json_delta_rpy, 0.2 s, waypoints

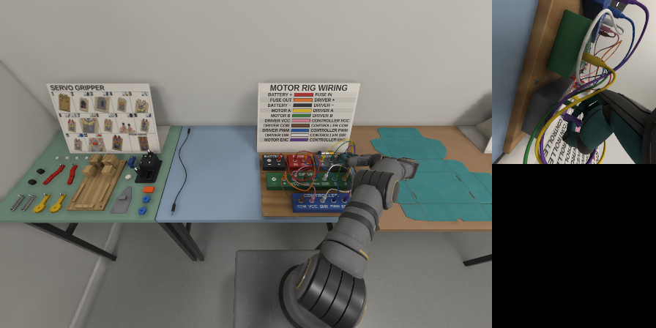R 557 -240 74, 88 28 -39, -27 96 8, 1, tips 14 29 90, 16 46 91, 5 38 53. Base. Head 0 52. Camera 13 158 702, 62 0 -79, 0 -100 0

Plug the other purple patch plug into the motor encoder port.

{"arm": {"position": {"x": 0.3, "y": -0.3, "z": -4.5}, "rotation": {"roll": 0.0, "pitch": 0.2, "yaw": -0.1}, "grip": 0.00, "thumb": {"thumb_x": 4.3, "thumb_y": 17.8, "thumb_z": -9.9}, "index": {"index_x": 4.1, "index_y": -16.0, "index_z": -11.4}, "middle": {"middle_x": 0.0, "middle_y": -0.1, "middle_z": 0.3}}, "base": {"forward": 0.1, "left": 0.0, "turn_left": 0.0}}
